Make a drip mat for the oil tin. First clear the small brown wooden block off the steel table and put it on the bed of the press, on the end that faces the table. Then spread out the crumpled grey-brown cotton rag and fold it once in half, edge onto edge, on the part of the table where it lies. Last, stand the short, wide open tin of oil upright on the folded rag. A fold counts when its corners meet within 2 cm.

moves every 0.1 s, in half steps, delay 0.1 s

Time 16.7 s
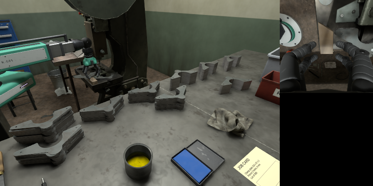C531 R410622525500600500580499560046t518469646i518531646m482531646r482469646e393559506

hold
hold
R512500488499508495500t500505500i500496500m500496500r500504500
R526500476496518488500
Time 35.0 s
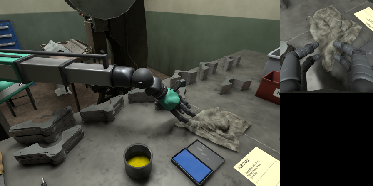C531 R549596379578562507509500400034t518475647i518525647m482525646r482475646e479558381

R597490536500492493500
R599496537499492497500
R599500537501494498500
R597500536500492500500
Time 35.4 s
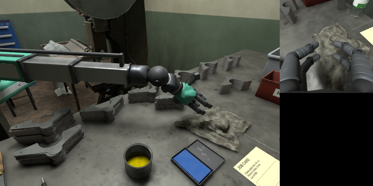C531 R571594387580559511514500401034t518475647i518525647m482525646r482475646e499559385

R596504535501492503500
R590512534500494507500
R558522524497496512500
R524526507496498514500
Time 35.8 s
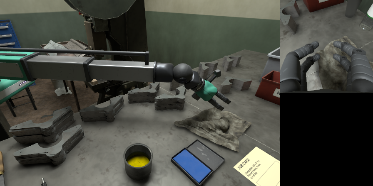C531 R591597395577562515519500402034t518475647i518525647m482525646r482475646e520558389

R503516499498500511500
hold
R498500499500500500500
hold
